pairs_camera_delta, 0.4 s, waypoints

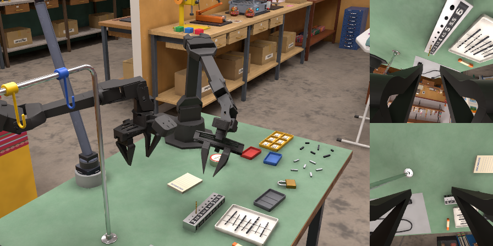R -123 94 1096, -4 92 38, 64 -27 72, 66. L 72 141 1180, -32 89 -31, 94 27 -19, 28. Camera 734, 0 -92 -40

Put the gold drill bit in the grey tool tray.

R: position x=+0 y=+0 z=+0 | L: position x=+2 y=+41 z=-10 rotation rx=-15.0 ry=+15.7 rz=+4.5
